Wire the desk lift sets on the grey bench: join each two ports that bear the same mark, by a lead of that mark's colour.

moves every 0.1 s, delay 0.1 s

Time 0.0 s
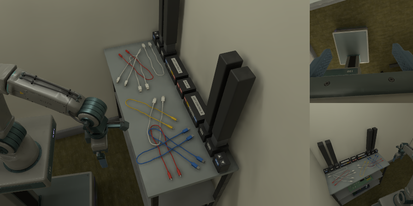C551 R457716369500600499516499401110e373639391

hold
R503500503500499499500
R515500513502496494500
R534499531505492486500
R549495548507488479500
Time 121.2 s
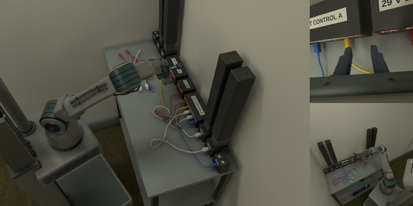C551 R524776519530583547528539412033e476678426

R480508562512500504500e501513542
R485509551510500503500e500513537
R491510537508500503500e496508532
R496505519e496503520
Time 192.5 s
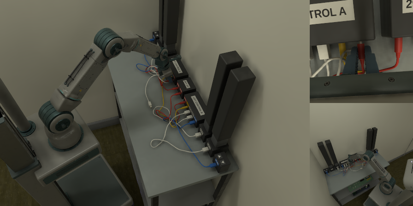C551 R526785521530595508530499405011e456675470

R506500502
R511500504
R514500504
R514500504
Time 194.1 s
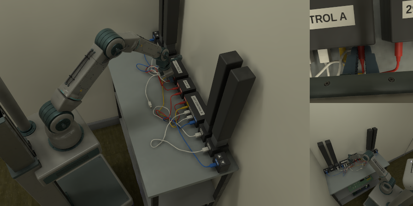C551 R528785521531595509530499405011e457675470

hold
R500500500
hold
hold
hold
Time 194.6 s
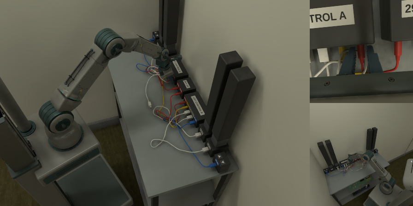C551 R527784521531595509530499405019e457675470

R496490499
R492479497500502499500
R488475491500513498500
R486478483500525496521
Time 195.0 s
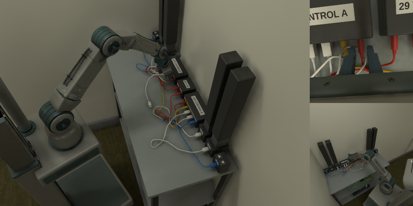C551 R525779520532594508527499404019e454672469

R481486474500533495500
R475493466500538494500
R473499463498540494500
R473502463497541494500
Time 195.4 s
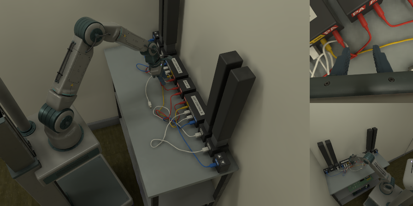C551 R516773508539592490476500403040e438664475

R473506463496541495500
R473508463496540495500
R473510464495540496500e489512517
R474513466494539497500e496515516
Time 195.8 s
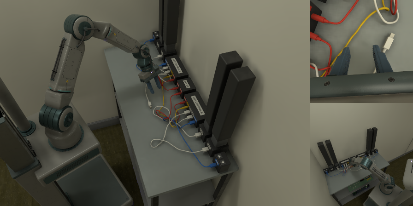C551 R504776492532588464425500434040e426666484

R480515473494533498500e502517515
R486514482496524498500
R493509491498513499500
hold
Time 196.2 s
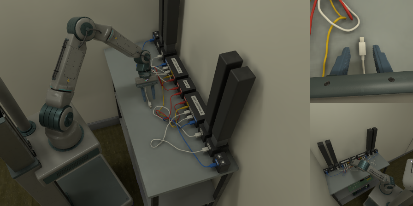C551 R496782482515584448404500473040e426672490

hold
hold
R501502499507500502490
R502505498514500504500
R502506496517500505500
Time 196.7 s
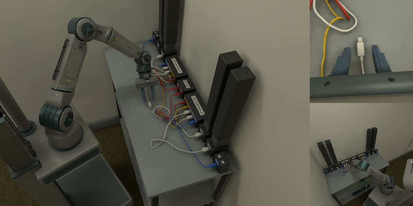C551 R496782482513586451403500474030e427672489

R501505497518500505500
R501504498518500505500
R501504498517500505500
R501504498517500505500
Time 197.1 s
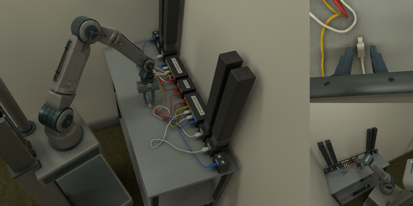C551 R496785480507597475403500474030e435664476

R502504498516500504500
R501507498510500502500
R500509500
R499508501
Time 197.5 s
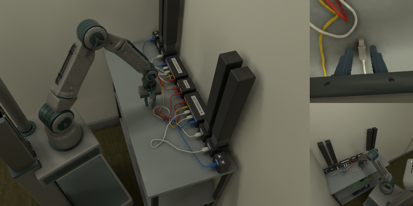C551 R497787479501600496404500474030e443660464

hold
R501501499
R500500500500500500470
hold
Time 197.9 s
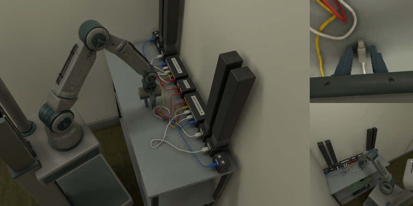C551 R497789479501600496404500474030e444661465

hold
hold
hold
hold
R500491500
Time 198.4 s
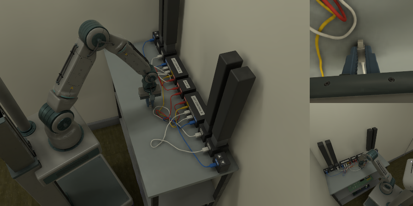C551 R497789479501600496404500474013e444661465

R499481502500498501500
R495478511499487504500
R489482522497474507500
R484488534495465509500
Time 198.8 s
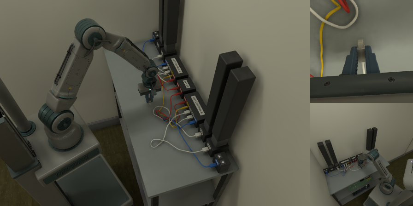C551 R495782482498600495408496461013e442659463

R481492540493460509500
R480495543492459508500
R479497543491459507500
R479498543490458506500
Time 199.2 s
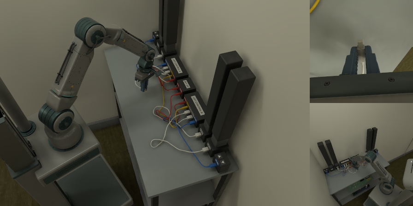C551 R487779500492598480448479417013e440662470

R480499543489458504500
R480500543488459501500
R480501543488459499500
R480502543489459498500
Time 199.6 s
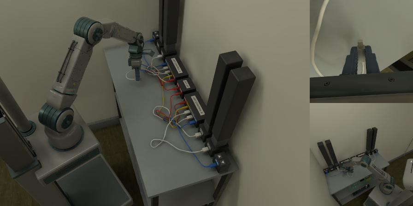C551 R478778519507592462507461408013e435670483

R480503543489458496500
R480504542490458494500
R480505543491459492500
R481505543493459491500
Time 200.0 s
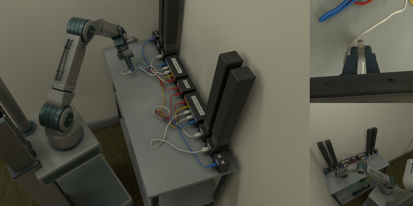C551 R470780539539584461555445437013e423677495

R481506543494458490500e470507512
R481508543496458489500
R481511541498460489500
R485514532499466491500
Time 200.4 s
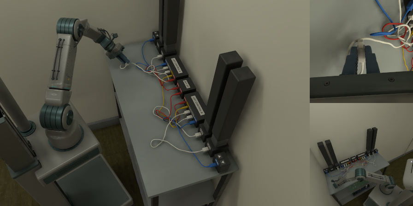C551 R461783558568572488570431484013e409681500

R490514521500475493500
R496509510501486496500
hold
R501500500
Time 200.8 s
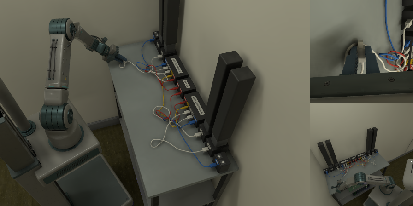C551 R457787566575566511565425506013e400683503

hold
R500499500
R501489502500499500500
R504478506
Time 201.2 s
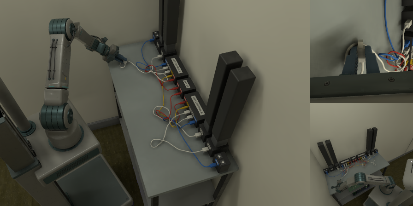C551 R458787566575566511566425506013e400683502

R508473513500497501500
R512476520500495501500
R515489526500493500500
R516504528500493500500
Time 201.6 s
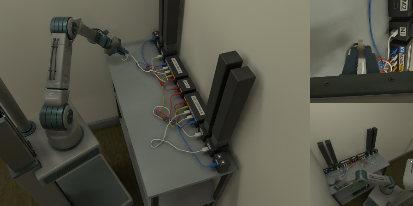C551 R462777573573566515566425510013e403679500

R513518524500494500500
R511525518501495500500
R506522511
R502515505501498500500
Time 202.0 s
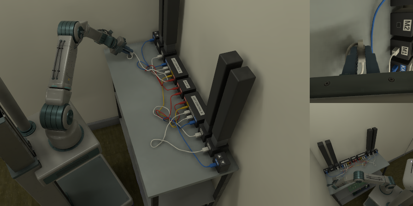C551 R467785582572566520565425515013e408688505

R500507501
hold
hold
hold
R500500500499500500510
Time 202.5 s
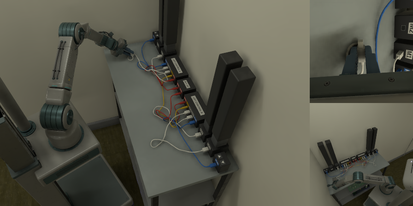C551 R467787583572566522564425515013e408691506

R500500500499500500506
R500501500500500500500
hold
R499501500
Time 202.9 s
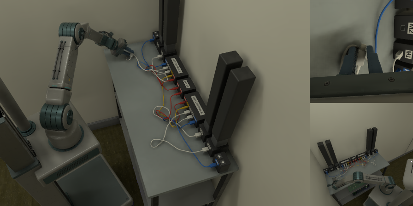C551 R467787583572566521564425515019e408691506

R496498499
R492495498
R488489496
R486483495
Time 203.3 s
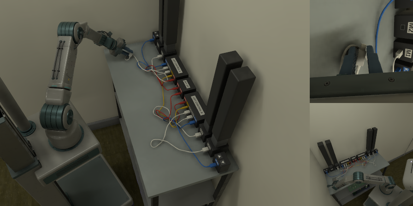C551 R465786582572566521564425516019e407689506

R487476496
R491473498
R496482498
hold
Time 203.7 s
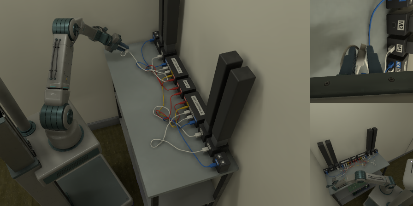C551 R460776581572566522564425515019e404682502

hold
hold
R500502500
R500513500
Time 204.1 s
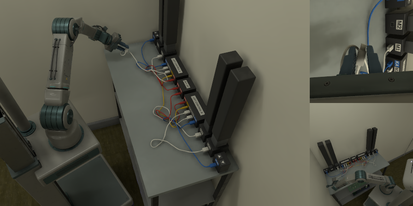C551 R460775581572566521564425515019e404681501

R500523501
R500522501
R500515500500500500527
R499507499
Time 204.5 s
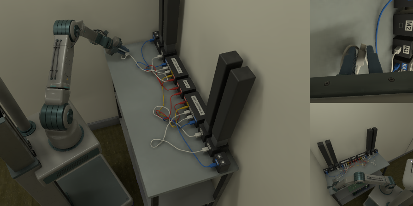C551 R460784581572566521564425516022e404686504

hold
hold
hold
hold
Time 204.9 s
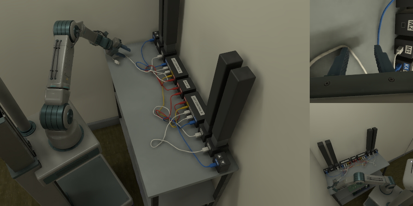C551 R460785581572566521564425515046e403687504

hold
R500492500
R500483500500500501500
R501479499498500507500
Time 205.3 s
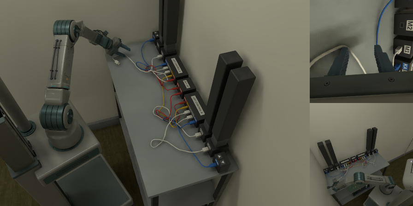C551 R460782581572566521564425516046e403686504

R500480499496500514500
R501482500496500518500
R500485501497500517500
R499491501498500511500
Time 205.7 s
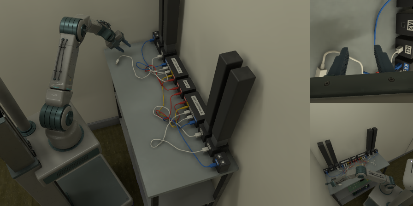C551 R460774581557580518578441519046e413679498

hold
R500500500
hold
hold
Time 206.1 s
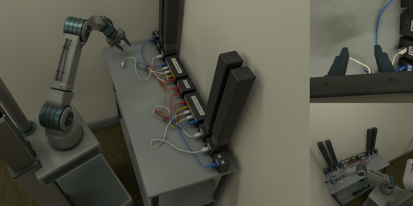C551 R460773581551584517582446519046e419678496

hold
R499500496499487502500
R498499493498474505492
R498498489497466507500
